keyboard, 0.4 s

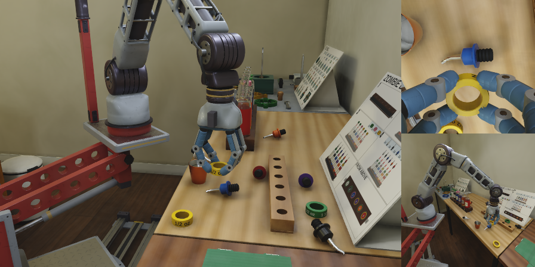R 41 314 718, 0 100 -1, 91 -1 -42, 16, tips 20 -16 145, 18 16 146, -18 16 146, -18 -18 146. Base. Camera 400, 0 31 95, 100 1 0

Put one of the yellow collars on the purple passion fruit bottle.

> a5 r45 w92 x16 thumb 0 3 -2 index 0 -5 -3 middle 0 -5 -3 ring 0 5 -3
